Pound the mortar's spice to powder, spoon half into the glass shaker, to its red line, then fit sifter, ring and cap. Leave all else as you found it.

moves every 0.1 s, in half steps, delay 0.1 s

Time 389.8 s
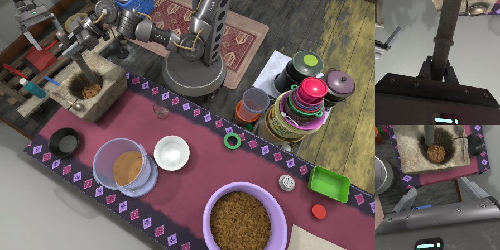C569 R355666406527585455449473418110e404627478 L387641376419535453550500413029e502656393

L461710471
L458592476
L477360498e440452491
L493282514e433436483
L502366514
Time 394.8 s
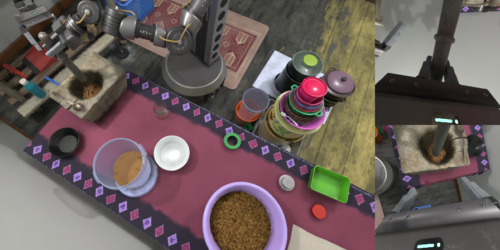C569 R355666406527585455449473418110e404627478 L369641377418535454549500413029e488649397

L548676456e562558500
L543488459e525502479
L515306488e473446470
L503316503e462446481
L511492503e499498498
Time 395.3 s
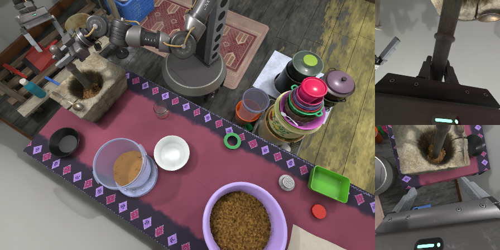C569 R355667404527585456449473418110e404627478 L373648371418535454550501413029e493651394

L524684481e547556514
L535690468e555558512
L533484483e515498488
L519298507e469442471
L510310516
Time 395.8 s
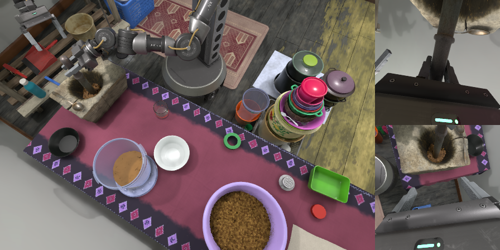C569 R355667404527585455449473418110e404627478 L377663368419536454549501413029e500656395

L508426514
hold
hold
hold
hold
